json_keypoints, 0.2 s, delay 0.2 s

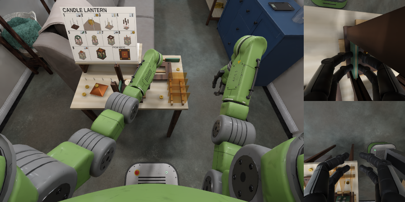R 496 -346 988, 0 0 -100, -100 3 0, 23, tips 19 -20 147, 18 20 147, -18 20 146, -18 -20 147. L 608 69 855, 2 31 -95, 5 95 31, 7, tips 18 13 147, 18 -10 145, -18 -9 146, -18 14 147. Base. Camera 100 -1 1556, 50 0 -87, 0 -100 0
{"right": {"points": [496.3, -346.2, 1108.2, 517.5, -346.8, 988.1, 474.4, -345.5, 988.2], "thumb": [18.6, -19.6, 146.8], "index": [18.4, 19.5, 146.5], "middle": [-18.4, 19.8, 146.3], "ring": [-18.4, -19.9, 146.7]}, "left": {"points": [606.4, 31.6, 968.8, 609.0, 81.8, 859.0, 607.8, 55.9, 850.5], "thumb": [18.4, 12.9, 146.6], "index": [18.4, -10.5, 144.9], "middle": [-18.4, -9.1, 145.8], "ring": [-18.4, 14.3, 146.8]}, "base": [0.0, 0.0, 0.000]}

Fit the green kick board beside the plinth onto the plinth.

{"right": {"points": [565.8, -316.1, 1094.6, 600.7, -344.3, 974.4, 530.1, -287.6, 974.7], "thumb": [18.6, -45.4, 146.9], "index": [18.4, 45.7, 146.6], "middle": [-18.4, 45.7, 146.4], "ring": [-18.4, -45.8, 146.8]}, "left": {"points": [607.0, 30.9, 974.4, 609.6, 83.7, 865.5, 608.1, 53.3, 855.4], "thumb": [18.4, 15.9, 147.0], "index": [18.4, -12.2, 144.9], "middle": [-18.4, -12.0, 146.0], "ring": [-18.4, 17.3, 147.4]}}
